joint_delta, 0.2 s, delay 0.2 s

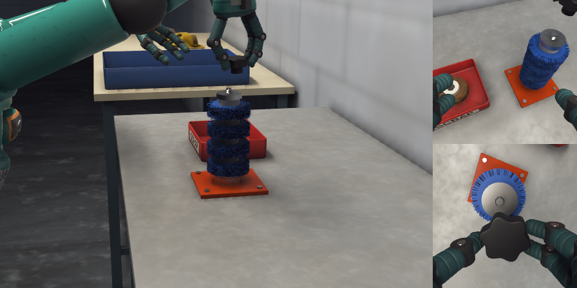R joints 137 51 -75 64 -77 106 -151, 603 -127 269, 7 1 -100, 95 31 7, 37, tips 0 -28 145, 12 27 146, -12 25 146. L joints 113 68 -48 130 -109 80 -30, 512 55 257, 66 -39 -65, -50 -86 0, 104, tips 0 61 146, 12 -60 147, -12 -60 147. Torso joints 362. Base. Camera 222 -1274 464, 27 92 -29, 96 -28 0

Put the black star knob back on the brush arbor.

R484456498475511514470485t500514497i500486496m500493498 L501500500499501500498501t500500500i500500500m500500500
